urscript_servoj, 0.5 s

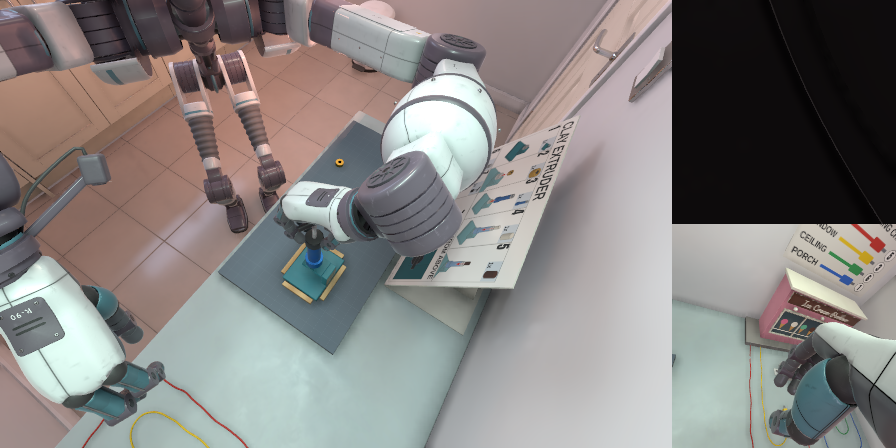R joints 152 46 -95 95 -96 74 -136, 841 -184 260, 0 0 -100, 99 12 0, 32, tips 21 32 153, 34 84 155, 9 85 155. L joints 133 32 -77 79 131 -103 -82, 734 83 192, 2 -4 -100, 76 65 -1, 24, tips 22 -36 153, 34 -81 154, 8 -79 154. Torso joints 271. Camera 959 1 689, -42 22 -88, 36 93 6
servoj([2.6558, 0.7973, -1.6588, 1.6533, -1.6808, 1.2964, -2.3712]) # right
rq_move(187) # right
set_thumb([0.021, 0.032, 0.153]) # right
set_index([0.034, 0.084, 0.155]) # right
set_middle([0.009, 0.085, 0.155]) # right
servoj([2.3207, 0.5608, -1.3460, 1.3746, 2.2858, -1.7944, -1.4394]) # left
rq_move(204) # left
set_thumb([0.022, -0.036, 0.153]) # left
set_index([0.034, -0.081, 0.154]) # left
set_middle([0.008, -0.079, 0.154]) # left
set_torso([0.271])

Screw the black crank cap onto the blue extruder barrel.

set_middle([0.009, 0.084, 0.155]) # right
servoj([2.3241, 0.5597, -1.3449, 1.3744, 2.2862, -1.7972, -1.4349]) # left
rq_move(199) # left
set_thumb([0.022, -0.034, 0.153]) # left
set_index([0.034, -0.082, 0.154]) # left
set_middle([0.008, -0.080, 0.154]) # left
